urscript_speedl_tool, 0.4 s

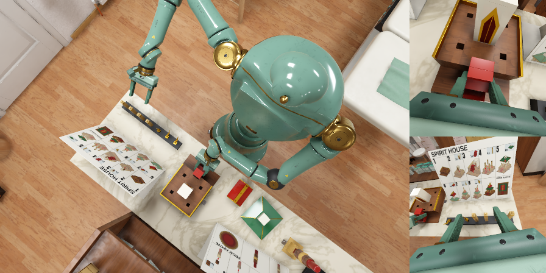R -291 1046 342, -35 66 -67, -88 0 47, 68. L -23 1264 25, -38 77 -52, -80 0 60, 44. Base. Camera 2166, 0 99 16, 100 0 0

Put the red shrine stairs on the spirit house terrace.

speedl(in_tool([0.000, 0.000, 0.000, 0.00, 0.00, 0.00]), a=5) # right
rq_move(98) # right
speedl(in_tool([0.004, -0.003, 0.011, -0.01, 0.01, 0.00]), a=5) # left
rq_move(177) # left
set_base([0.000, 0.000, 0.000])
